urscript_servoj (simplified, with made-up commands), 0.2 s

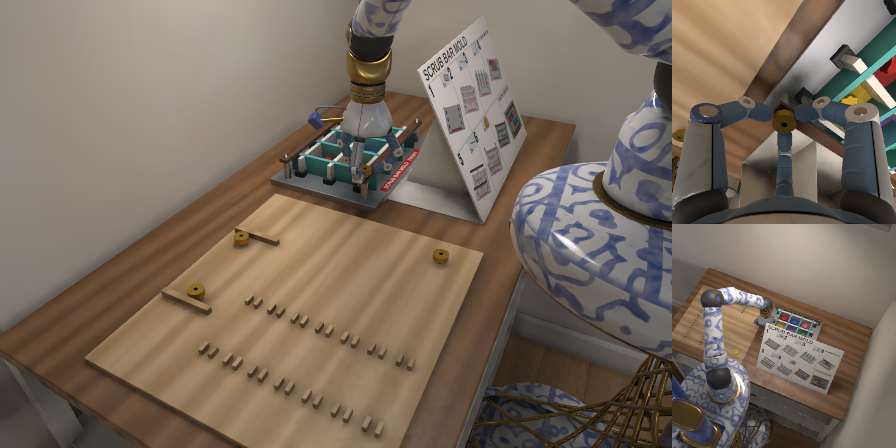R joints -35 53 -51 108 57 49 33, 509 -24 69, 1 1 -100, 16 -99 -1, 27, tips 0 -22 132, 19 11 132, -18 12 132. Torso joints 575. Base. Camera 170 684 522, 40 -70 -59, -87 -48 -2
servoj([-0.6056, 0.9267, -0.8917, 1.8815, 1.0001, 0.8511, 0.5844])
rq_move(206)
set_thumb([0.000, -0.022, 0.132])
set_index([0.019, 0.011, 0.132])
set_middle([-0.018, 0.012, 0.132])
set_torso([0.575])
set_base([0.000, 0.000, 0.0000])

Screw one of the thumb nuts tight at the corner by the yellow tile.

servoj([-0.5511, 0.8783, -0.8072, 1.8793, 0.9094, 0.7956, 0.1823])
rq_move(205)
set_middle([-0.019, 0.012, 0.132])
set_base([0.000, 0.000, 0.0003])
